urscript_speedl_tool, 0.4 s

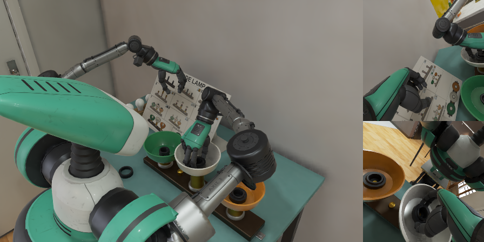R 46 680 741, 1 100 0, -62 0 -78, 47, tips 15 16 124, 24 78 125, 7 79 125, -10 40 61, -21 39 55. L -37 548 996, 15 99 0, -99 15 1, 27, tips 15 -25 125, 21 -68 125, 4 -67 125, -13 -68 122, -27 -71 109. Base. Camera 823, -1 57 82, 100 1 0

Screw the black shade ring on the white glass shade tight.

speedl(in_tool([-0.001, 0.000, 0.000, 0.00, 0.00, 1.96]), a=5) # right
rq_move(169) # right
set_thumb([0.000, 0.000, 0.000]) # right
set_index([0.000, 0.000, 0.000]) # right
set_middle([0.000, 0.000, 0.000]) # right
set_ring([0.000, 0.002, -0.007]) # right
set_little([-0.001, 0.003, -0.005]) # right
speedl(in_tool([0.000, 0.000, 0.000, 0.00, 0.00, 0.00]), a=5) # left
rq_move(183) # left
set_thumb([0.000, 0.000, 0.000]) # left
set_index([0.000, 0.000, 0.000]) # left
set_middle([0.000, 0.000, 0.000]) # left
set_ring([0.000, 0.000, 0.000]) # left
set_little([0.000, 0.000, 0.000]) # left
set_base([0.000, 0.000, 0.000])
